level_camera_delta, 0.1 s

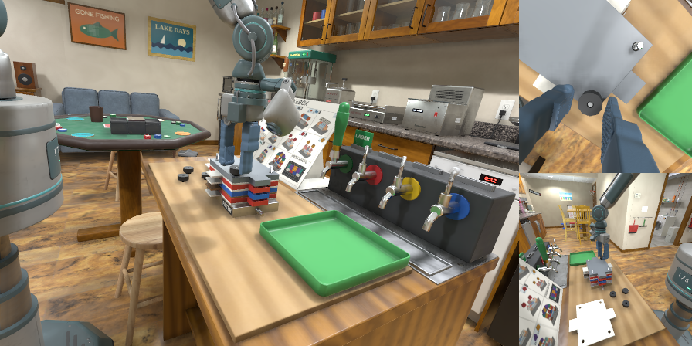R -16 171 565, 1 100 0, 78 -1 -63, 41. Camera 295, 3 30 95, 99 -10 0

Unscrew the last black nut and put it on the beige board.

R498507502
